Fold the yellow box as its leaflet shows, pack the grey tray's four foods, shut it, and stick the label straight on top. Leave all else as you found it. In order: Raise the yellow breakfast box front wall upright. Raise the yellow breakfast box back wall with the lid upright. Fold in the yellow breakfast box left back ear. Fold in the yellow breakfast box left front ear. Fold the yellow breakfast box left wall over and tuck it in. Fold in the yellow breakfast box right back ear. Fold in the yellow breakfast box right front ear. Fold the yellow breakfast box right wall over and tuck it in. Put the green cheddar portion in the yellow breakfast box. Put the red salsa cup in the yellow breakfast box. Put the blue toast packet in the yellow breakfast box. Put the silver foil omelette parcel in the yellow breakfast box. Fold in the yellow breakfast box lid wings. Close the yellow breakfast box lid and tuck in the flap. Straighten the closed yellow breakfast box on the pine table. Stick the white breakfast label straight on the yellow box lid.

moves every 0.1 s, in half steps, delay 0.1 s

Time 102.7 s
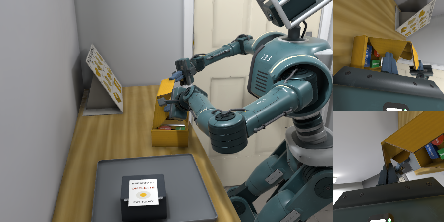C521 R506600589443508418515599499002e600581674 L499615551456550574512421560000e535583436

R505520497505500553500 Le491502513
R502522496506500558500 L501500487503502498500
R499524498506498562500 L504502462506506494500
R497522499507498564500e482556483 L497502443506506491500
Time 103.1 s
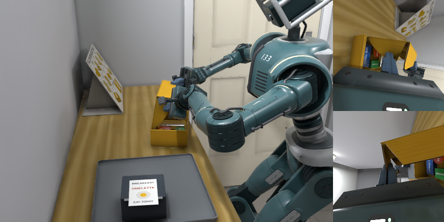C521 R506605589443488419476597503002e600593672 L500615549457550575512420559000e537583434

R496522500505498565500 L488500439504506491500
R493520500505500565500 L473498439504504491500
R493516500505502553500 L462496443501500490540
R496500500501502509500e491526486 L462494465492490479540e500456500
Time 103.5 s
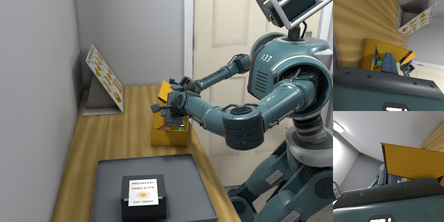C521 R505609589453469417437578506002e595604667 L495615536463551578507418557000e545575426

R497484499495500463500e511464517 L470494490483482468540
R500474500493500440500 L476494503478476462540
R502474499493500436538 L476496503477474460540
R502476499493500436500 L478494502476474458534
